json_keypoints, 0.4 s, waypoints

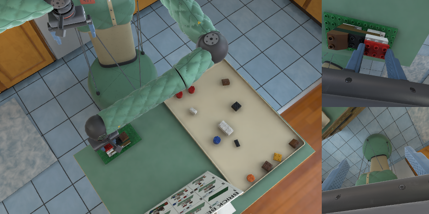R 490 -83 449, 0 0 -100, 0 -100 0, 110. L 781 -81 100, 0 0 -100, 39 -92 0, 41. Camera 1204 79 1335, -40 7 -91, 22 97 -3
{"right": {"points": [489.1, -83.5, 569.4, 489.7, -18.4, 449.5, 489.6, -148.4, 449.4]}, "left": {"points": [781.6, -81.2, 220.3, 793.2, -109.4, 100.3, 769.8, -53.5, 100.2]}}

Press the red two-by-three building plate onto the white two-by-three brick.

{"right": {"points": [489.1, -83.1, 569.4, 489.8, -18.3, 449.3, 489.7, -148.3, 449.5]}, "left": {"points": [785.5, -83.8, 216.0, 786.8, -90.8, 95.8, 778.9, -72.4, 96.3]}}
